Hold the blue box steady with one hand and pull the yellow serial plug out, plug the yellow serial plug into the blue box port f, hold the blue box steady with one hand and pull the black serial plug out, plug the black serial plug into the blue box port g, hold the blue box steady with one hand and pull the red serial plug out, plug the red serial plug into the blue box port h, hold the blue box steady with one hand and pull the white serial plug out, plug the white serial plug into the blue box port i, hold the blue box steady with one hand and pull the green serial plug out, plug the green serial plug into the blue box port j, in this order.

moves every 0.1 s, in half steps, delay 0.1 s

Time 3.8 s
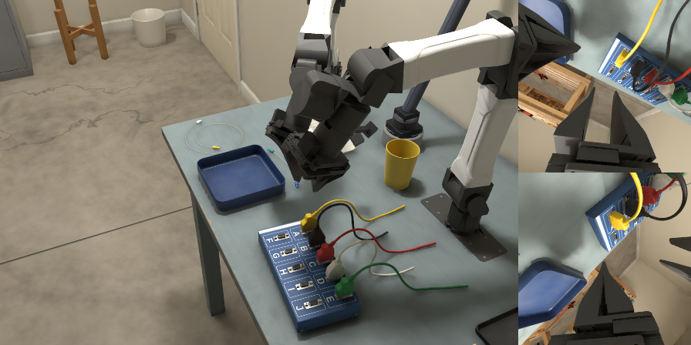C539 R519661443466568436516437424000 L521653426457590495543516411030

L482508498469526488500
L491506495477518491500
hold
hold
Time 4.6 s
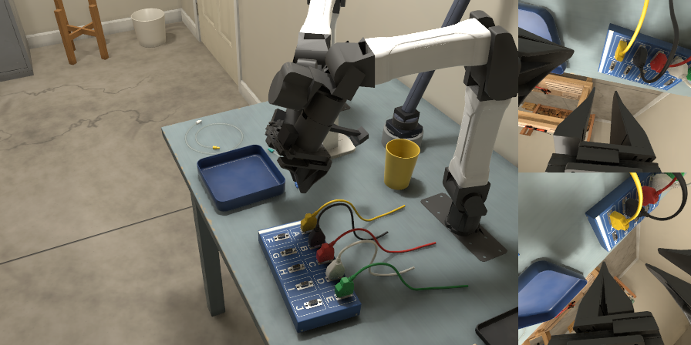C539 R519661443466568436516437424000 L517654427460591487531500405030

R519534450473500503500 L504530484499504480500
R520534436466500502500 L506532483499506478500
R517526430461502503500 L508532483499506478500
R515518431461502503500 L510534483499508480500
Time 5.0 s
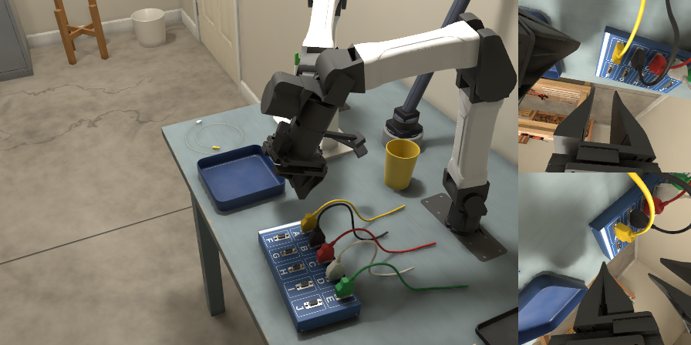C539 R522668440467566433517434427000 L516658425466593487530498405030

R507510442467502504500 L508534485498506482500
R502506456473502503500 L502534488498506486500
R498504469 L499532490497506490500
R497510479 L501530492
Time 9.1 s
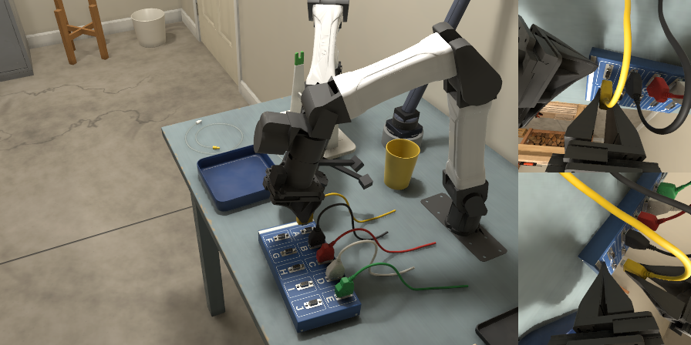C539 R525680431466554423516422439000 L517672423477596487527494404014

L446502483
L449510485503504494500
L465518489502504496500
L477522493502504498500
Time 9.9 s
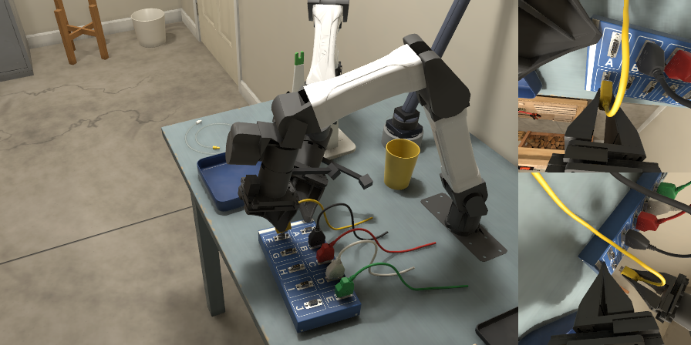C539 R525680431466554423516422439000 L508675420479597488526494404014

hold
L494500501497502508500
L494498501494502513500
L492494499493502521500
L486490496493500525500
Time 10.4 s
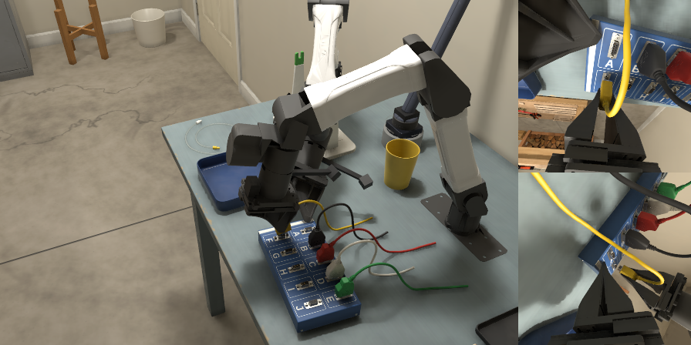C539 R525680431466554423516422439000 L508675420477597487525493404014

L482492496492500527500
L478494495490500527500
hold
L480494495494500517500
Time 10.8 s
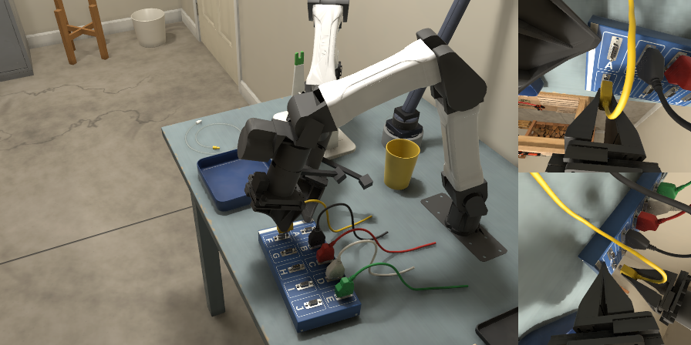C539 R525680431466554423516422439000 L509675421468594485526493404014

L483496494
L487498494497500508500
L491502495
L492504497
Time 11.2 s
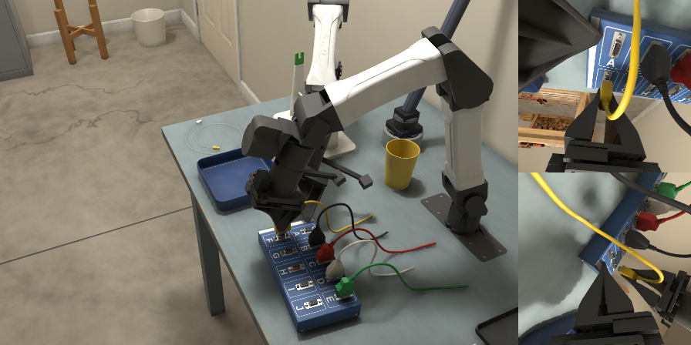C539 R525680431466554423516422439000 L507675420464592484526493404014

hold
hold
hold
L499502494498498502500
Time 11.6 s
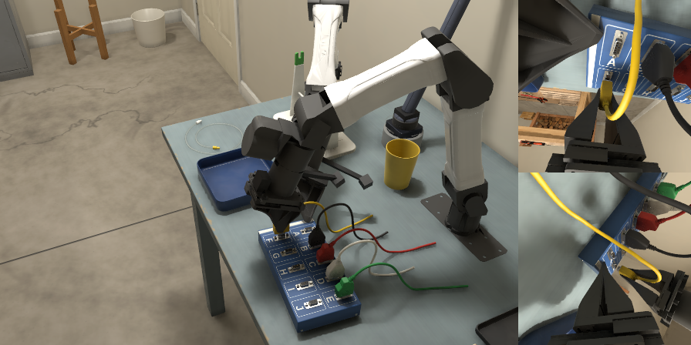C539 R525680431466554423516422439000 L507675420463592484526493404014

L501504492
L501508492
L499512494
L493512495
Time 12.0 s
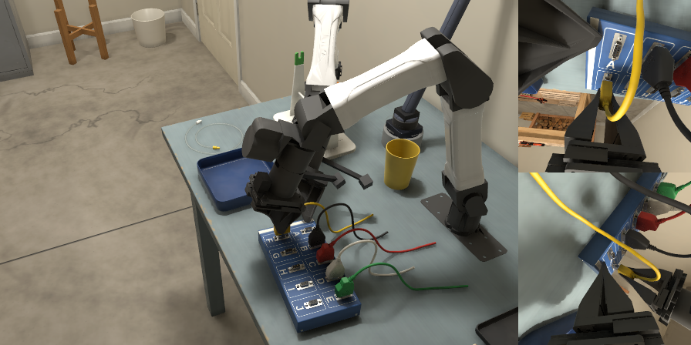C539 R525680431466554423516422439000 L507677420463591483527493404014

L491512495
L485508494499500504500
L481506493
L477502493499500506500
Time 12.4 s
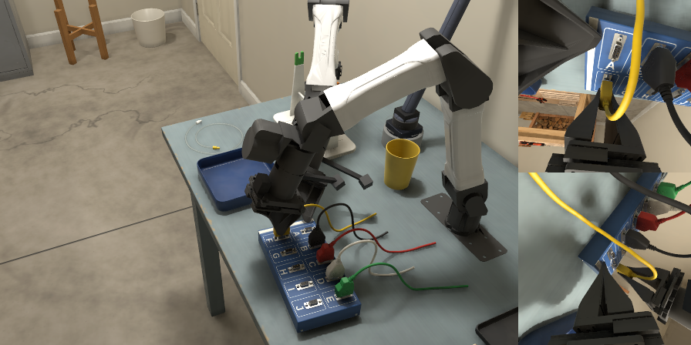C539 R525680431466554423516422439000 L507677420464592483527493404014

L475502493497500508500
L482506498497500508500
L492514501497502506500
L494522503498502504500
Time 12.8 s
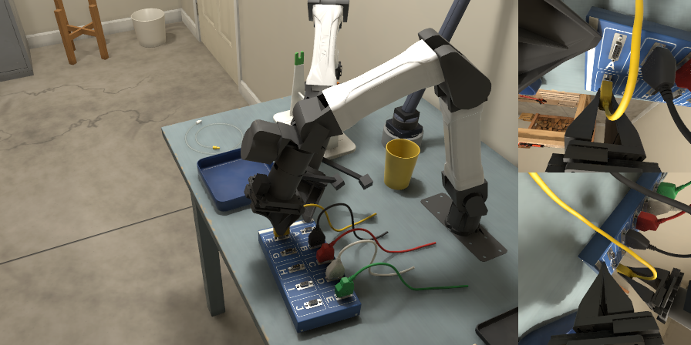C539 R525680431466554423516422439000 L507678420464592484527493404014

L494526499
L494526497
hold
L494510497
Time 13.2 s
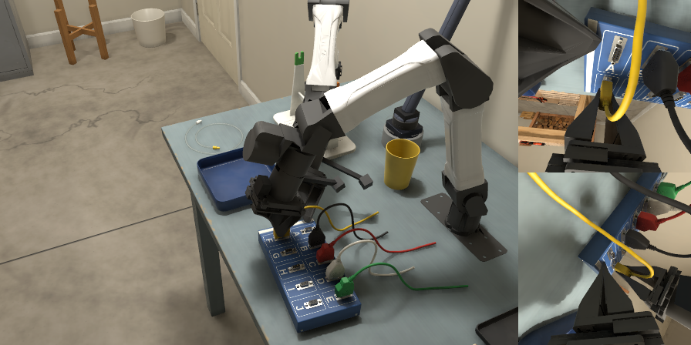C539 R525680431466554423516422439000 L507679420463591483526493404014

L494498497
L494496497
L494496497
hold
hold
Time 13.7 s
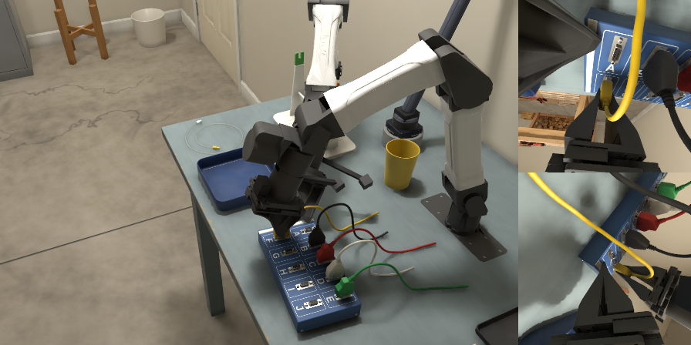C539 R525680431466554423516422439000 L507678420463591483526493404014

L494498497500500502516
hold
hold
L496500499
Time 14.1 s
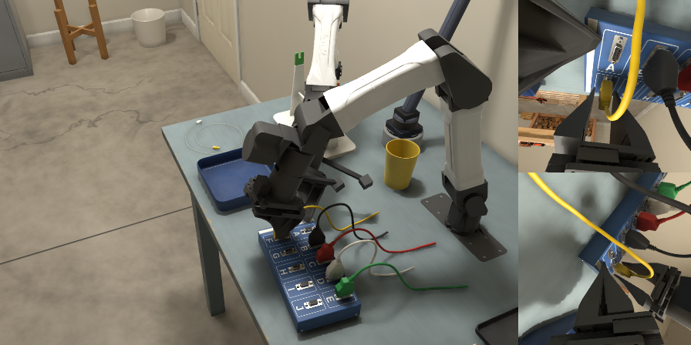C539 R525680431466554423516422439000 L507678420463591483526493404030

L490490497498500500500
L481472493500500498500
L477458479501500492500
L487456460506500483500
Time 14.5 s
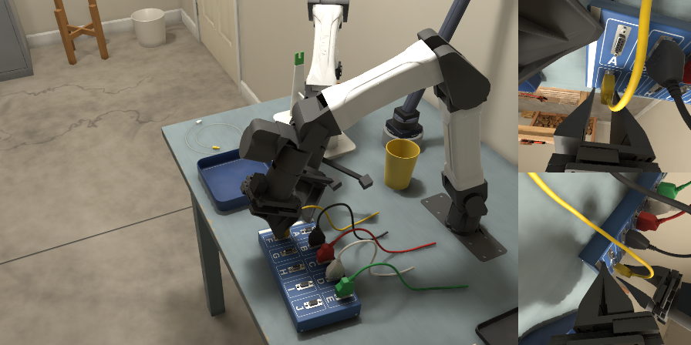C539 R525680431466554423516422439000 L504676419462591483527493404030

L519466450510502471500
L563484450513502463500
L596498472513504463500
L611506502510504473500
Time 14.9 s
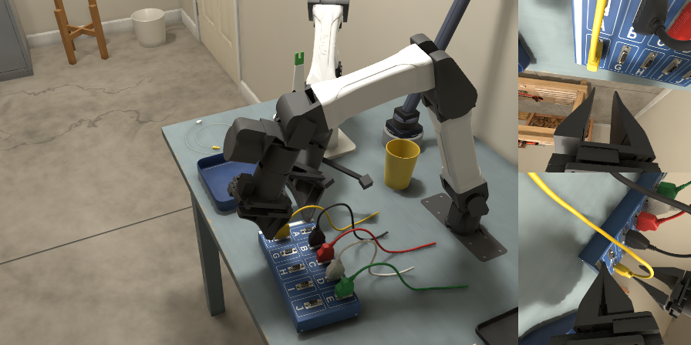C539 R525680431466554423516422439000 L505670410470594485529494404030

L602506521
L581502527
L552500519502502498500
L525500511
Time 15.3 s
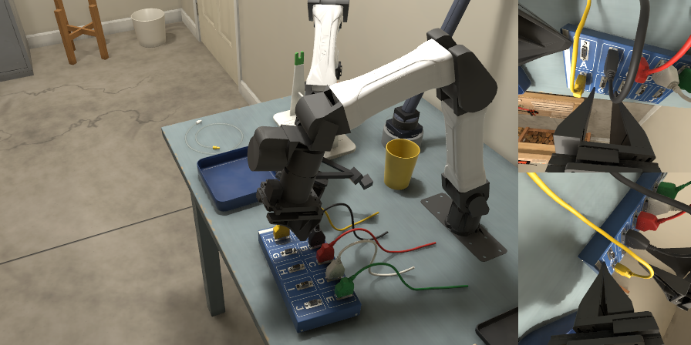C539 R525680431466554423516422439000 L519671413478597488527494404030

hold
hold
hold
L503508506499504504500
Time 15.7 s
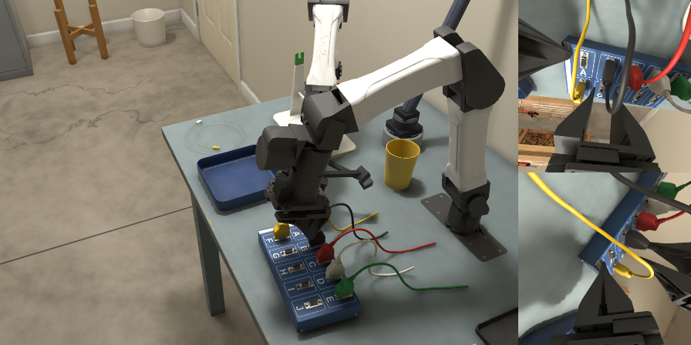C539 R525680431466554423516422439000 L521671413478597488527494404030

L513518510500506502500
L517526512
L511530507499506504500
L503530504
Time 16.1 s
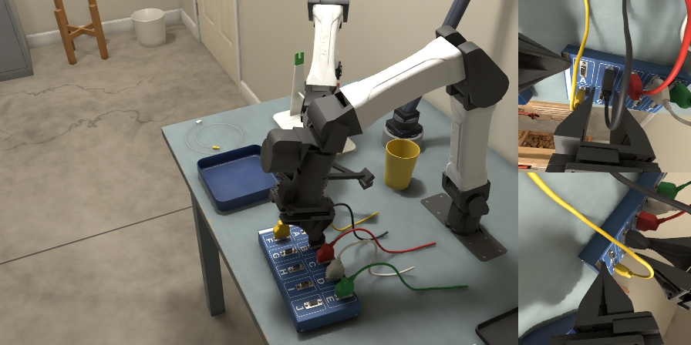C539 R525680431466554423516422439000 L524675415479597488526494404030

L496526501501504506500
L490518501
hold
hold
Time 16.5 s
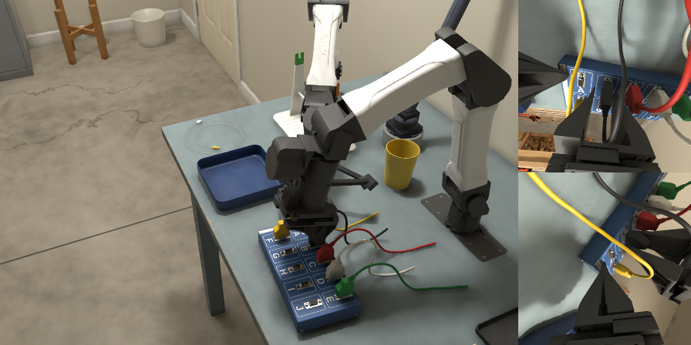C539 R525680431466554423516422439000 L525678415479597489525494403030

L488502498499502504470
hold
hold
hold
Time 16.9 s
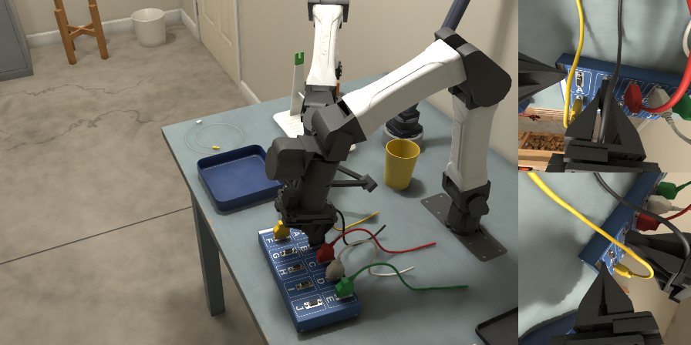C539 R525680431466554423516422439000 L525678415479597488525494403014

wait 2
L496492503502502502500
L499484506502502500500
L499476506
R513644615 L497468506500502500500
L490462501
L479464493502502500500
L464474485502502498500
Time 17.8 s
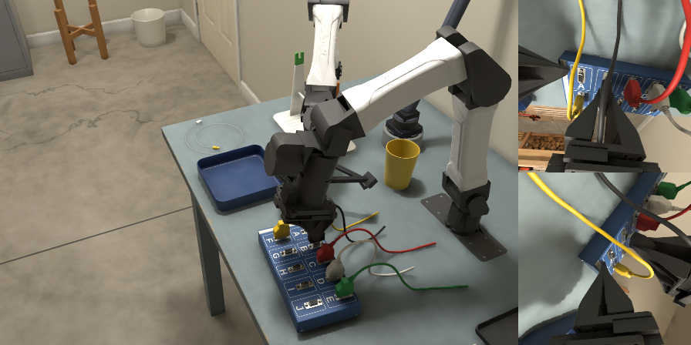C539 R525680431466554423516422439000 L523674415478597488524493403014

L450488481
L446500483
L449510485
L461518489
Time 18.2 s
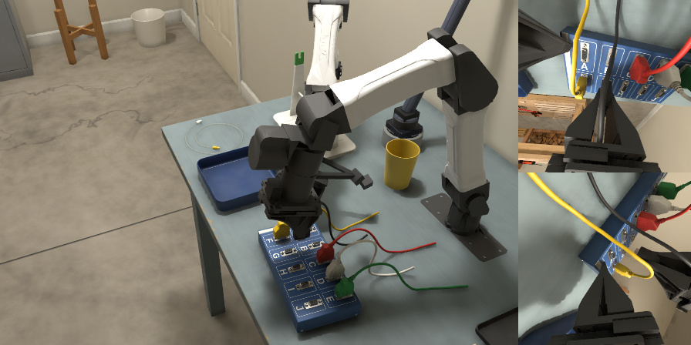C539 R525680431466554423516422439000 L515671412477597488525493403014

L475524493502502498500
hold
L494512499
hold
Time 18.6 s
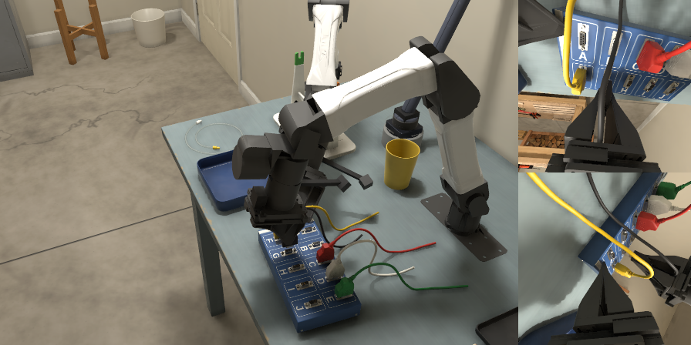C539 R525680431466554423516422439000 L511674410479597488524494403014

L494504501500502502500
hold
L496504501
L496504499
L494502497499502504500
L491498495499502508500
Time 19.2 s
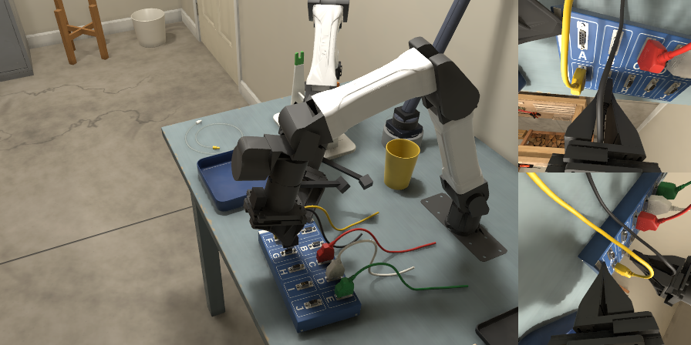C539 R525680431466554423516422439000 L511674410478597488524494403014

L491500495
L488502496
hold
hold
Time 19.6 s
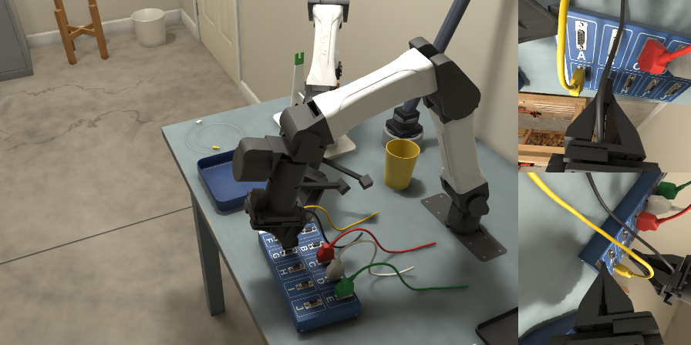C539 R525680431466554423516422439000 L510675410477596488524494403014

hold
hold
L498502504499504504500
L499504506
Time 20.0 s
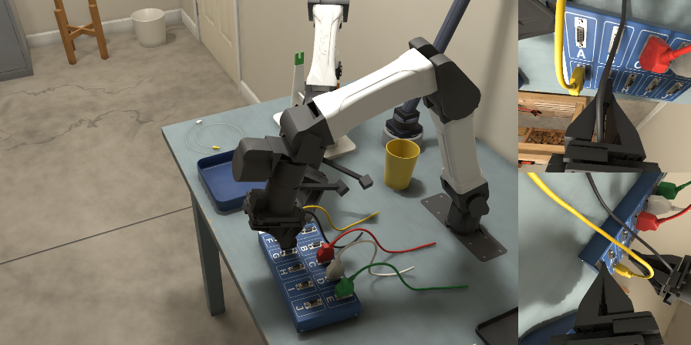C539 R525680431466554423516422439000 L510675410476596487524494403014

L499506506
L494508503
L488508500
L482510498
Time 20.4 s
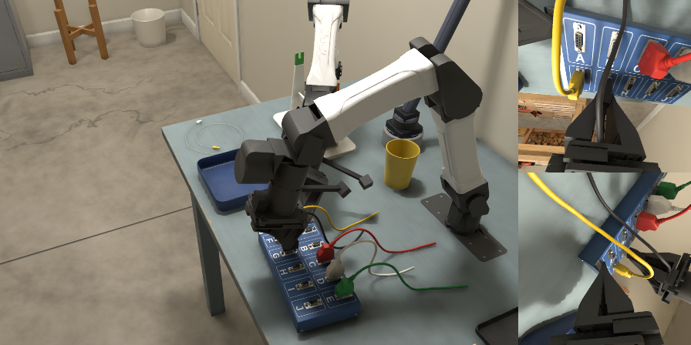C539 R525680431466554423516422439000 L511676410476596488524493403014

L476508497499502506500
L472506494499502508500
L471506492499502510500
L469504492
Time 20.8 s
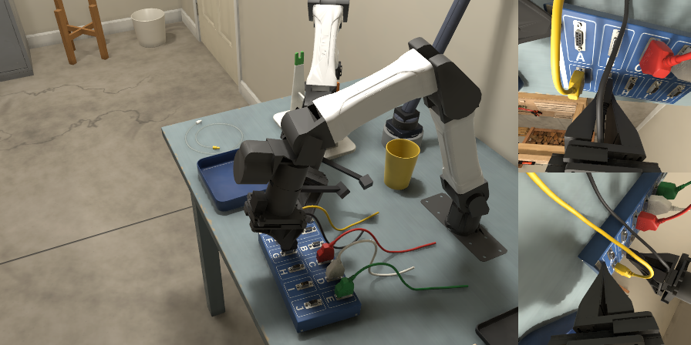C539 R525680431466554423516422439000 L510677410476596488524494403014

L478508495499502508500
L490514501499502506500
L492522501499502504500
L494528501
L494528499500502502500
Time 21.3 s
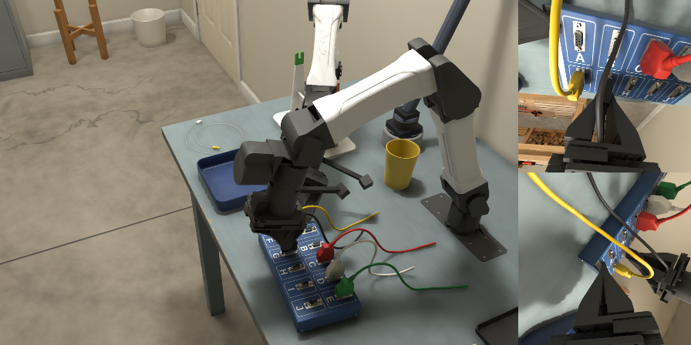C539 R525680431466554423516422439000 L510677410475596488524494403014

hold
L492510499
L494498499
L494496499
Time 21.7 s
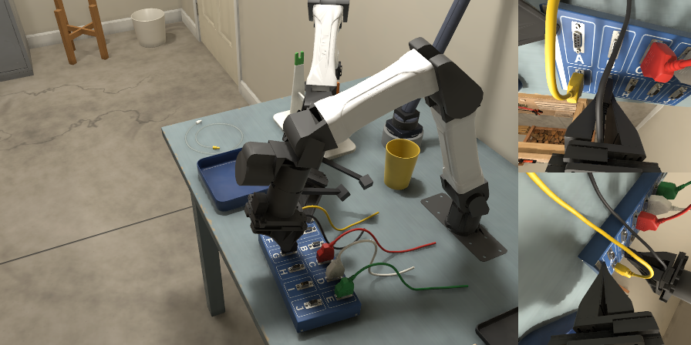C539 R525680431466554423516422439000 L510678410475596488524494403014

hold
hold
R510618594561494500500 L494500501500502500516
R507592573548494500500 L494496499
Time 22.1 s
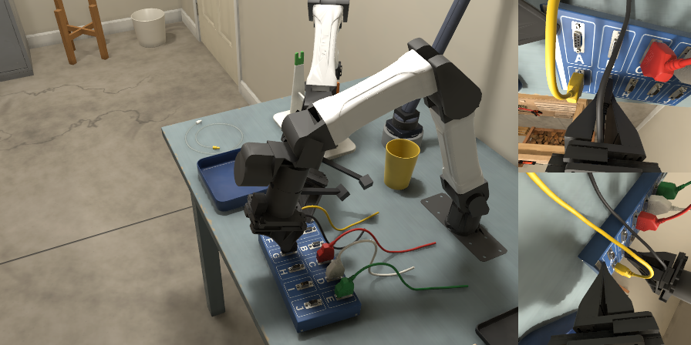C539 R525680431466554423516422439000 L510678410475596488524494403014

R503566553536496503500 L486482496
R502542533524496501500 L483466488502502498500
R502520518516498502500 L488458468503500494500
R499494504506498503500 L502462452505498491500
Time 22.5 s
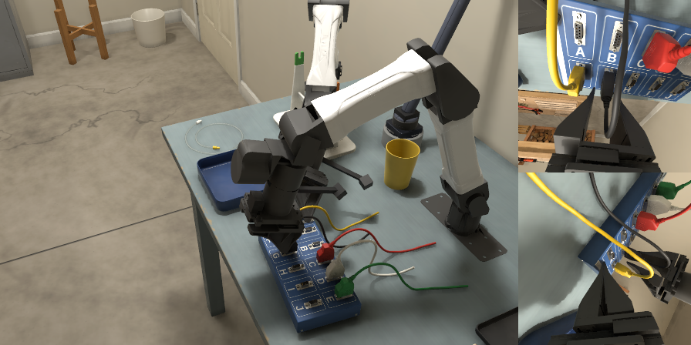C539 R525678430465552422516421441000 L507674409473595487524494403030

R502480496505496505500 L535476448
R506468487505496509500 L566488458505500491500
R517466460496496512500 L589498485
R529472435490496515500 L594498506
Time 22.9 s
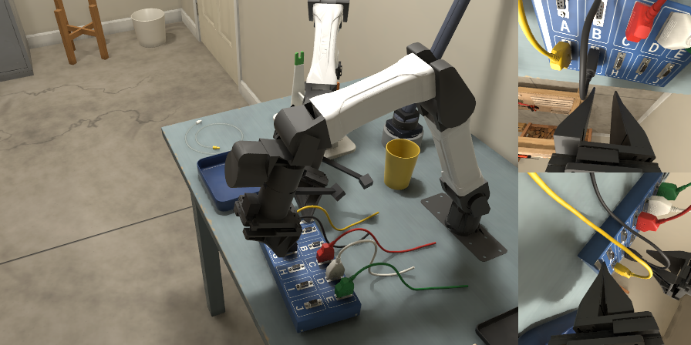C539 R525675429465552422517422440000 L508671401475596487527494404030

R532494425488496515500 L577500516
R530508427488498513500 L552502517500504502500
R520510440489500511500 L527502512
R514512455489502509500
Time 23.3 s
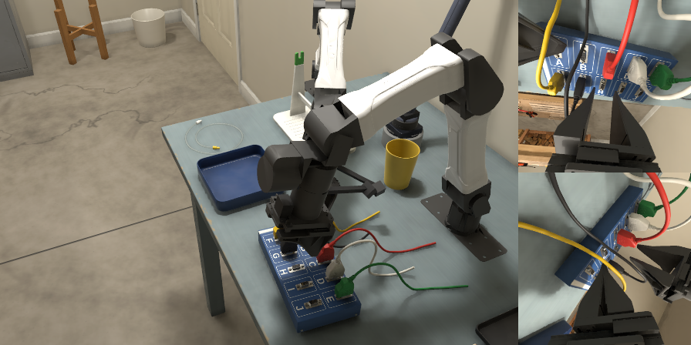C539 R531673418465545418524420445000 L523671403479597489526495404030

R508516469
R505520478496502503500
R503530490502500502500
R503544506512500502500
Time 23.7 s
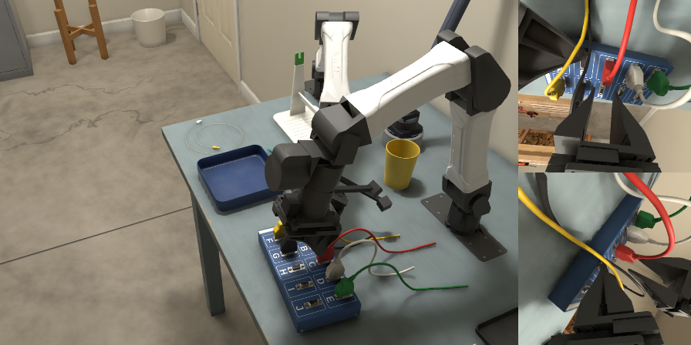C539 R532676414464543417525419447000 L524671403478597489526494404030

R502574529526498501500
R504608551542498501500
R507640573558496501500
R508668598572494503500
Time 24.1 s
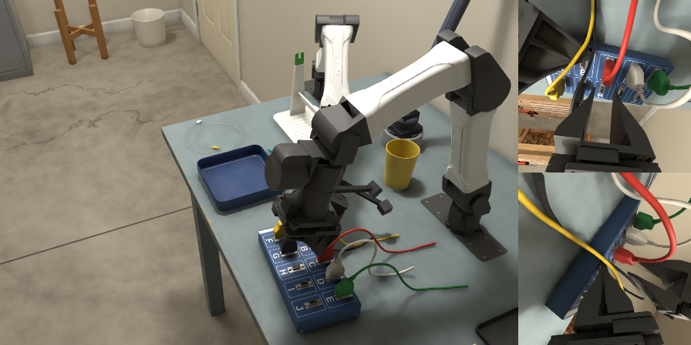C539 R533677413464541416525418449000 L524671403478597488526494404030

R509692618584494503500
R509708636594492504500
R508708640596492504500
R506702638
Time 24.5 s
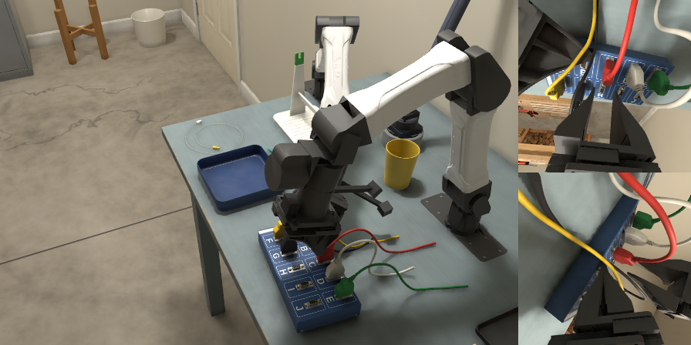C539 R533679413464542417524418448000 L524671403478597488526494404030

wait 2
L506506503
R509688636 L513516506
L517526506
L514528504500502502500
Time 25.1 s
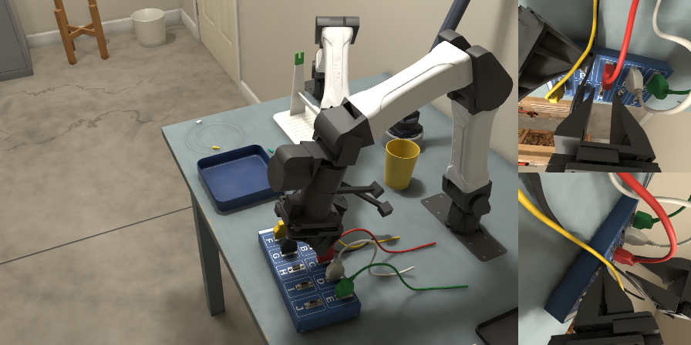C539 R533681414464543418524419447000 L527673404479597489526494404030

L504530501
L496526499
L492518497499502504500
L490510497
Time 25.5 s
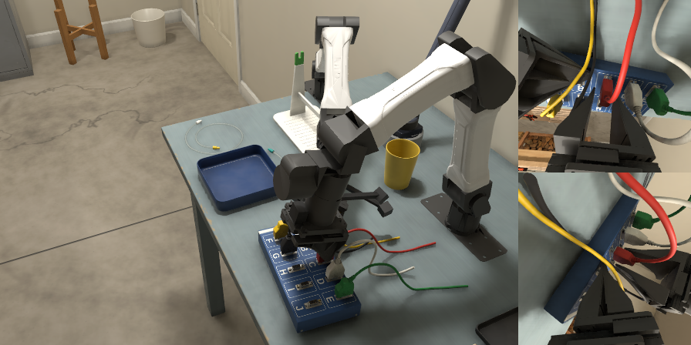C539 R533681414464543418523419447000 L528678405480597489526494404030

hold
L492504499500502502470
hold
L496502499
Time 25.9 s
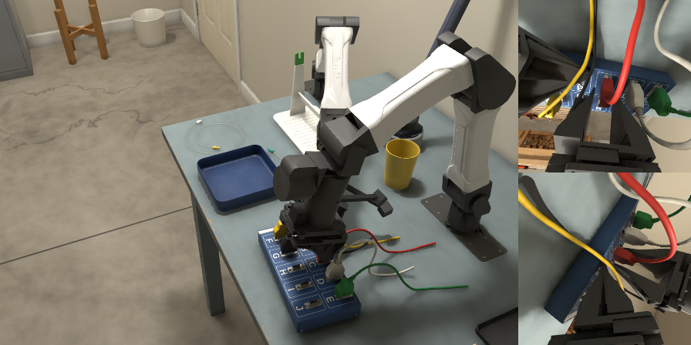C539 R533681414464543418523419447000 L528678404479597488526494404014

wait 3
L498492504
L499484506500504500500
L501474508
L499468506
L494462501502502498500
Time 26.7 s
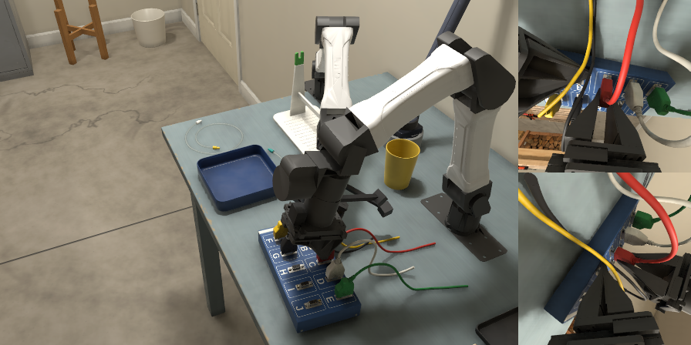C539 R533681414464543418523419447000 L527677405479597488525494403014

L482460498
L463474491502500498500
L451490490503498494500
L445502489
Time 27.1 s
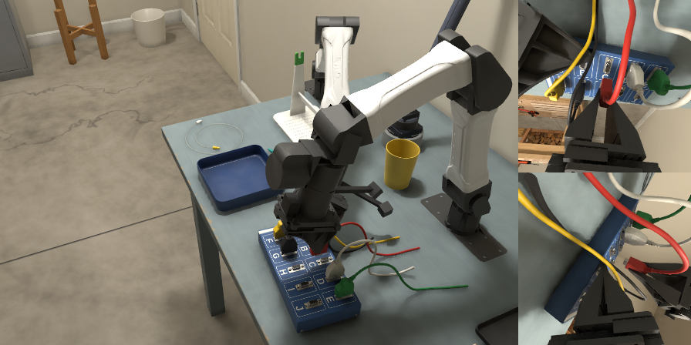C539 R533681414464543418523419447000 L522671403478597488525494403014

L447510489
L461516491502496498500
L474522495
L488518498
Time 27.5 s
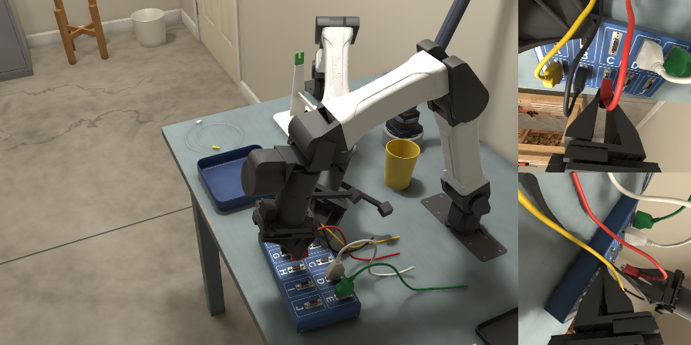C539 R533681414463543418523419447000 L514673401479597488525494403014

L490512499500498502500
hold
hold
hold
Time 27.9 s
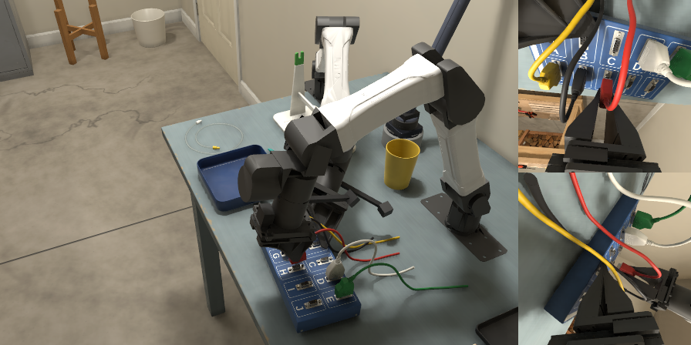C539 R533681414463543418523419447000 L514674401479597489525494403014

L496500498499498506500
L497498496496496512500
L495496493496496516500
L491492495493496519500
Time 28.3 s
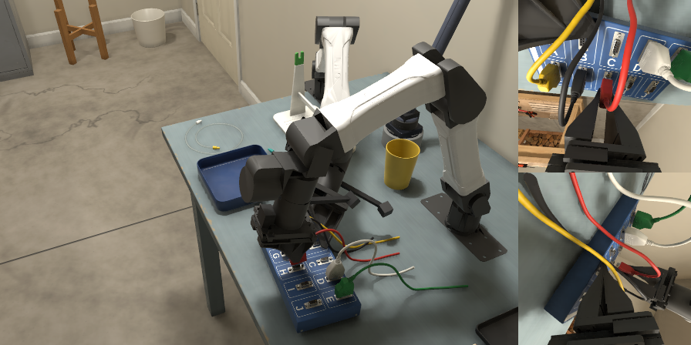C539 R533681414463543418523419447000 L514675401478597488526494404014

L485492494493498519500
L485494494493498519500
hold
hold
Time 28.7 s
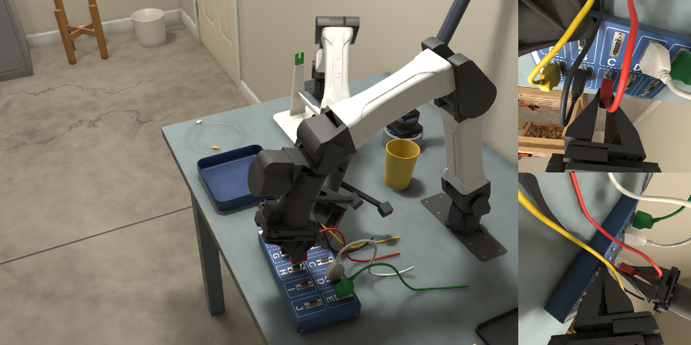C539 R533681414463543418523419447000 L514674400472595485527493404014

L487498494
L488500496
L492504497
L494506497
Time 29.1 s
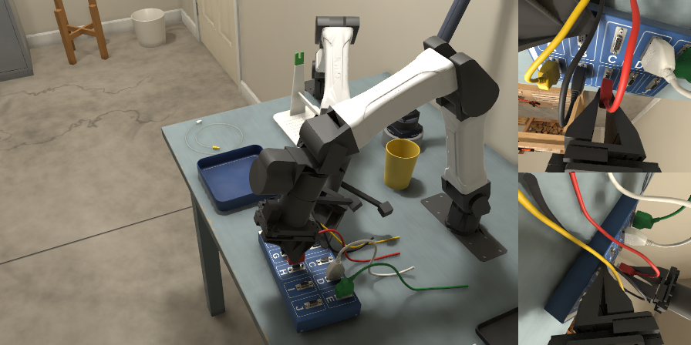C539 R533681414463543418523419447000 L513674400469594484527493404014

hold
hold
hold
hold
L500502498500496502500
